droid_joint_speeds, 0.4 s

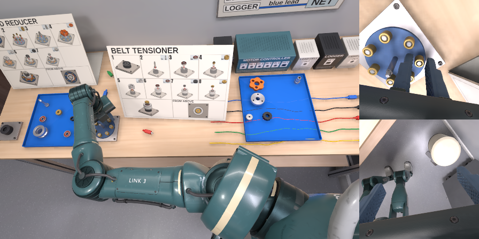R joints -17 126 17 112 -59 75 -152, 388 -354 256, 0 0 -100, 0 -100 0, 110. L joints 111 124 -114 69 -99 80 -161, 74 739 32, 0 0 -100, 95 -33 0, 20. Torso joints 434. Base. Camera -14 255 790, 28 28 -92, 52 -85 -10

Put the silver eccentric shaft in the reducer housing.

[0.00, 0.00, 0.00, 0.00, 0.00, 0.00, 0.00, 0.00, -0.16, 0.04, 0.23, 0.19, 0.02, 0.13, 0.10, 0.82, 0.000, 0.000, 0.000, 0.000]
